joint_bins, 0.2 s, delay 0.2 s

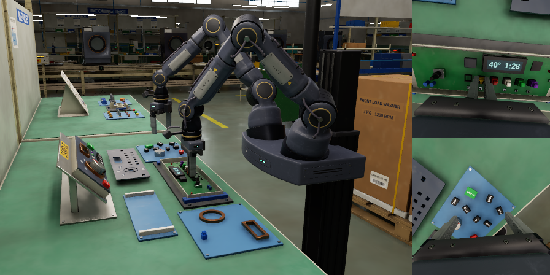R joints 12 29 -17 96 -13 47 27, 446 -405 919, 0 0 -100, -70 -71 -1, 110. L joints -24 52 -1 101 -28 39 48, 433 24 856, -1 0 -100, 0 -100 0, 12. Torso joints 538. Base. Camera 795 1245 1302, -31 -92 -24, -95 32 1

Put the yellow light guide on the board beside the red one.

128 128 128 128 128 128 128 254 128 128 128 128 128 128 128 62 128 128 128 128
